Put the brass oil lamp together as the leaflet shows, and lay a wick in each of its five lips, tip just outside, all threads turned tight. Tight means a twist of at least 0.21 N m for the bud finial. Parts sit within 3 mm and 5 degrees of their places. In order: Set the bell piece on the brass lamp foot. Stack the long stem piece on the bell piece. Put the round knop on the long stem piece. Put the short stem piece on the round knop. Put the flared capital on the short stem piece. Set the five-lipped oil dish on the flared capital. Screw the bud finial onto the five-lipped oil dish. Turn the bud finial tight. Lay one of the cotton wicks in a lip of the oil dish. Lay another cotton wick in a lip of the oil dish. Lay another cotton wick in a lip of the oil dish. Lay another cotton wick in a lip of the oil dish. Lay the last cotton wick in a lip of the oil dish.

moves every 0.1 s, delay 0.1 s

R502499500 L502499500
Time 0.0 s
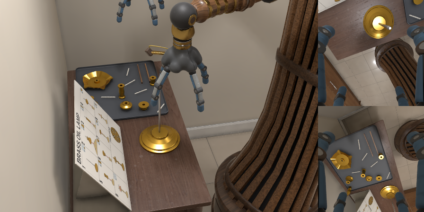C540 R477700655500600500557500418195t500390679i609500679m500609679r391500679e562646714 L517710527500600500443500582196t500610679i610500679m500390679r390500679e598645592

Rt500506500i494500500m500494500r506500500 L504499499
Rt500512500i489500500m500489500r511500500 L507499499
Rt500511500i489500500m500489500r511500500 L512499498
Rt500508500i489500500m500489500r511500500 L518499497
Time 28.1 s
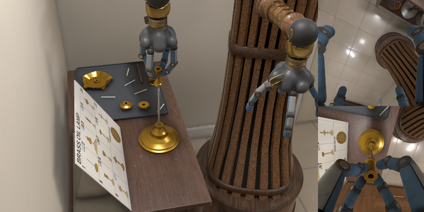C540 R497699541500600500591500458015t500482677i529500677m500517677r471500677e476647641 L600710501500600500401500514196t500610679i610500679m500390679r390500679e598651604

R504509502
R503510502
R501511501
R501517500
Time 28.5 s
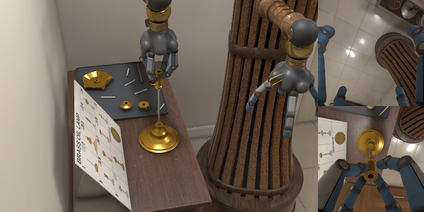C540 R498703541500600500591500458015t500482677i529500677m500517677r471500677e477647642 L600710501500600500401500514196t500610679i610500679m500390679r390500679e598651604

R502524501
R502525502499500502500
R502522502497500503500
R502519503493500506500
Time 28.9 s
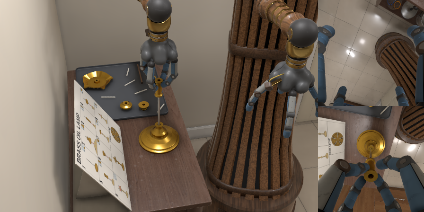C540 R498713541499600500591500458015t500482677i529500677m500517677r471500677e480650643 L600710501500600500401500514196t500610679i610500679m500390679r390500679e598651604

R503516503490500510500
R503516504488500513500
R503518504487500514500
R503520504486500514500
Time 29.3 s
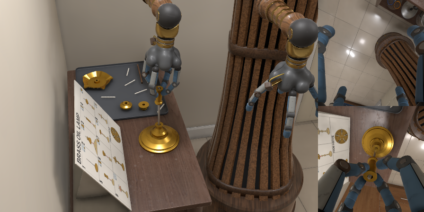C540 R498720541489599489591505458015t500482677i529500677m500516677r471500677e484651652 L600710501500600500401500514196t500610679i610500679m500390679r390500679e598651604

R503520504486500514500
R503519504487500513500
R503518504488500512500
R503518504491500509500
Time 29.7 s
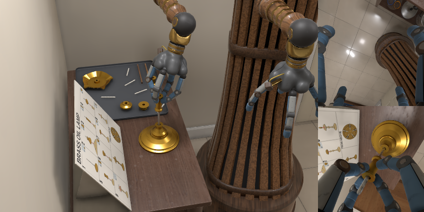C540 R499729541470590469589514456015t500481678i529500677m498516676r471500677e491652663 L600710501500600500401500514196t500610679i610500679m500390679r390500679e598651604

R503519503494500507500
R502525502497500504500
R501529502
R501525502
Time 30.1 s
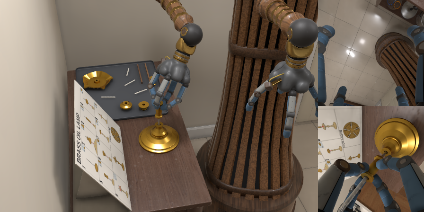C540 R499738541460582458587519454015t500481678i529500677m496516676r471500677e497655667 L600710501500600500401500514196t500610679i610500679m500390679r390500679e598651604

R501518502
R501509502e498501497
hold
hold
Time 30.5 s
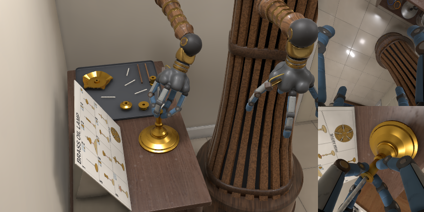C540 R499748541460581458587519454015t500481678i529500677m496516676r470500677e499657665 L600710501500600500401500514196t500610679i610500679m500390679r390500679e598651604

hold
Rt500494499i505500499m500505500r495500499
hold
Rt500494499
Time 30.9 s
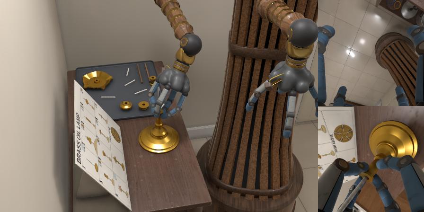C540 R499748542460582458587519454020t500478677i531500676m496517676r468500676e498657665 L600710501500600500401500514196t500610679i610500679m500390679r390500679e598651604

Rt500493499i505500499m500505500r495500499
Rt500492500i505500499m500505500r495500499
Rt500493502i507500501m502505500r493500501
Ri509500502m503505500r491500502
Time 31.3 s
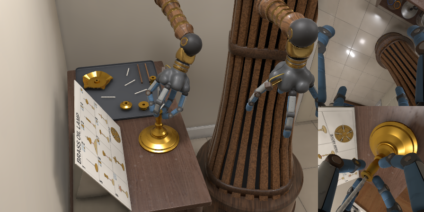C540 R499748542460581458587519454035t500469677i537500675m496523675r463500675e498657665 L600710501500600500401500514196t500610679i610500679m500390679r390500679e598651604

Rt500498502i510500503m503507502r490500503
Ri510500502m502508502r490500502
Ri508500502m501508503r491500502
Rr491500501
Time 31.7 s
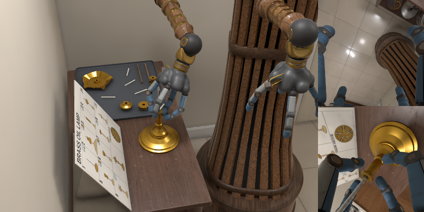C540 R499748542460581458587519454046t500466679i548500678m500531677r451500678e498657665 L600710501500600500401500514196t500610679i610500679m500390679r390500679e597651604

Rr492500501
R502499501t500492500i492500500m500509500r510500500
R511495507t500490500i493500500m500510500r510500500
R522490514
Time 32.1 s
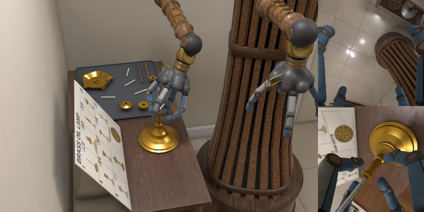C540 R499748542460581458587519454057t500461679i548500679m500538679r450500679e498657665 L600710501500600500401500514196t500610679i610500679m500390679r390500679e597651604

R533490522
R540494527
R541500529
R534507529e507496512
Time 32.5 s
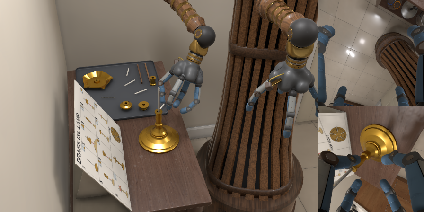C540 R514745552460581458587519454069t500456679i545500679m500544679r455500679e502656671 L600710501500600500401500514196t500610679i610500679m500390679r390500679e597651604

R514512526
R491515524501500499500
R468517522501501498500
R451518521502502498500
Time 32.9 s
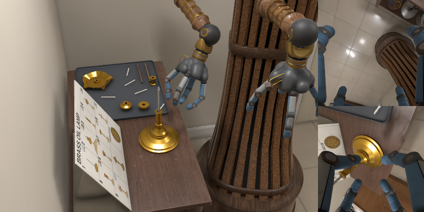C540 R516751563460582459587519454069t500456679i545500679m500544679r455500679e503653677 L600710501500600500401500514196t500610679i610500679m500390679r390500679e598651604

R444516520503502496500e475475506
R442513520505504494500e468473500
R442511523509507491500e462470492
R444508525511509487500
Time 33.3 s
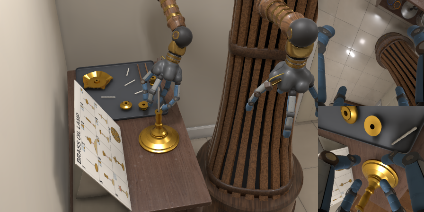C540 R494757571463586464586517451069t500456679i545500679m500544679r455500679e493642680 L599710501500600500401500514196t500610679i610500679m500390679r390500679e598651604

R454503523512511485500
R463500521512511484500e468473483
R468500520511511484500e482485489
R471502520510511484500e493497494
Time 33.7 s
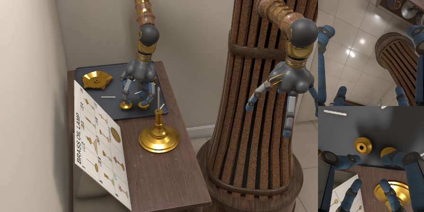C540 R473761581479597485580508440069t500456679i545500679m500544679r455500679e477629674 L599710501500600500401500514196t500610679i610500679m500390679r390500679e598651604

R474504519509510484500e501507494
R483510513506506489500e509517495
R494517506503503495500e515524496
R501514502e513520497
